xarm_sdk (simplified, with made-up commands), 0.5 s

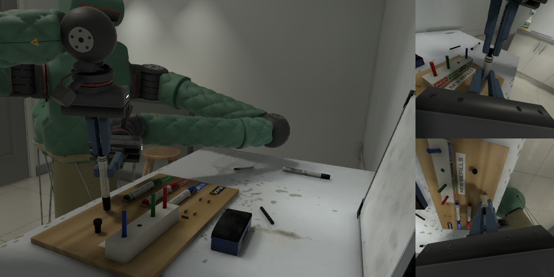R 741 -71 161, -22 11 -97, -47 -88 0, 7. L 723 -63 108, 87 -43 -24, -44 -90 0, 15. Base. Camera 1359 -172 320, -86 46 -22, 46 89 5
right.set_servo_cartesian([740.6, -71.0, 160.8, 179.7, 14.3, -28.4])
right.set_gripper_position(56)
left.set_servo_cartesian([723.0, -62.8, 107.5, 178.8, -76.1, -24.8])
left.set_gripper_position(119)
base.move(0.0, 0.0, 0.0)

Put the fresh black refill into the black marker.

right.set_servo_cartesian([740.2, -71.0, 160.0, 179.7, 14.3, -28.4])
right.set_gripper_position(203)
left.set_servo_cartesian([723.0, -62.6, 108.0, 178.7, -76.2, -24.7])
left.set_gripper_position(2)
